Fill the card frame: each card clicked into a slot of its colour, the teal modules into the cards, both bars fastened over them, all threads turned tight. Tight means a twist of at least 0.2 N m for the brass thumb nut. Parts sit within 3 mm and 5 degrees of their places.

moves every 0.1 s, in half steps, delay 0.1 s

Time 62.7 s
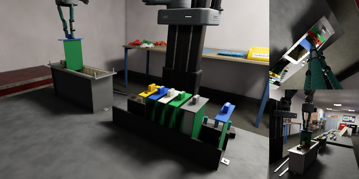C521 R419517477500600500421500561019e468415497

R502582501
R502586501500498500500
R502584501
R503580499
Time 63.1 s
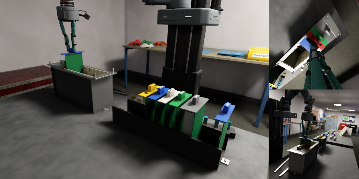C521 R419534477499600501421499561019e463424495

R504574497
R505568498
R504562497
R504556497
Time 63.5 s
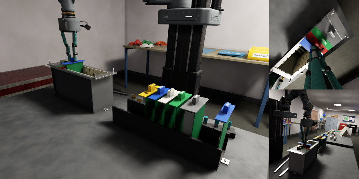C521 R419546477499600500421500561019e460433494

R504550497
R505536498
R505524498
hold
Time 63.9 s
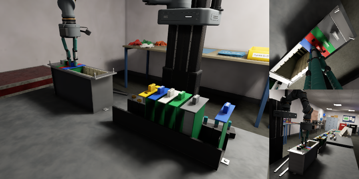C521 R419551477499600500421500561019e458438493

hold
R505508498
R505496498
R505494498
hold
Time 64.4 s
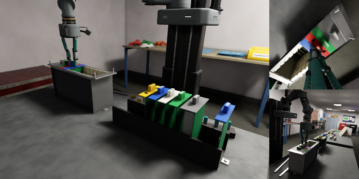C521 R419551477499600500421500561019e459437494

hold
R505494498500498500510
R505494498500498500507
hold
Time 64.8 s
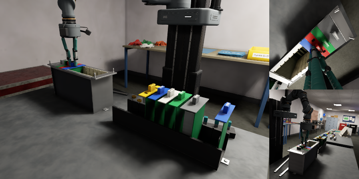C521 R419551477499600500421499561026e459436494

hold
R500484496
R499462497
R510444489500500500505
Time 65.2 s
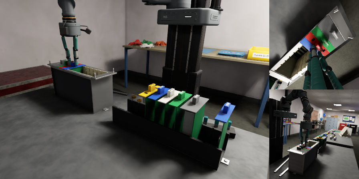C521 R419547477499600501421499561026e460433494

R532442476
R554458458
R571482441
R582496433e540474455
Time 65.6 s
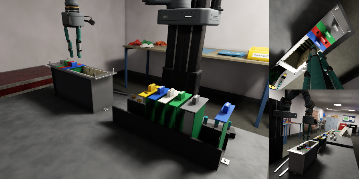C521 R428538470499600500421499561032e465424491

R584500432e541482453
R584500434
R584500432
R584500432
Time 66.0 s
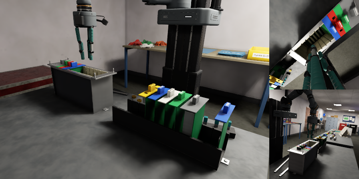C521 R449538454499600500421499561031e477418477

R584500432
R584500432
R584500434
R584500434
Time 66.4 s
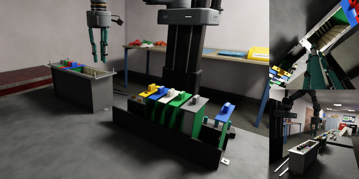C521 R468538439499600500421499561032e488416465

R584500432
R583500431
R584500432
R584500434
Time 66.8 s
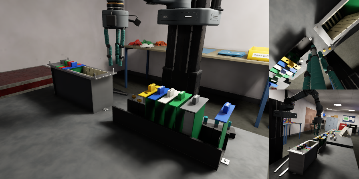C521 R484538426499600500421499561031e497415456

R584500432
R583500431
R583502431
R584502432498502499500e558516459
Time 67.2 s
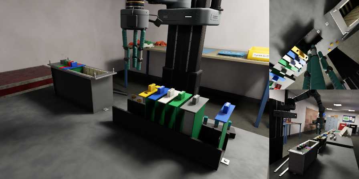C521 R505538410499600501421499561032e513417443

R584500432e558516464
R575502439e552518463
R564512447e544522464
R544520464
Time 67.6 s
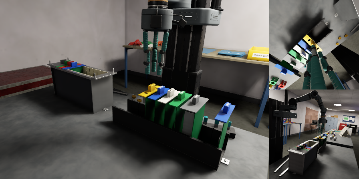C521 R521539398500600500421500562032e523420437

R521526484
R504522495
R498512499
hold
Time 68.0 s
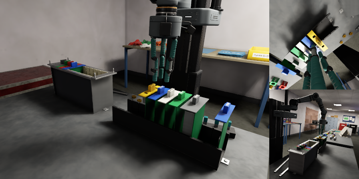C521 R525544394500600500421500562032e527425432

R500500500500500500500
hold
hold
hold
R502520501
